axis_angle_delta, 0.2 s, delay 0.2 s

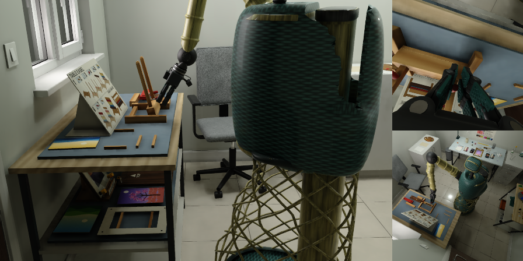R 622 -235 887, 47 21 -86, -40 92 0, 12. Base. Camera -242 1325 1347, 39 -86 -33, -92 -40 -2

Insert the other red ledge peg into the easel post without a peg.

position: 0.9 0.4 -0.2; rotation: -0.29 -0.95 -0.12 0.1; gripper: 0.0
base: 0.0 0.0 0.0
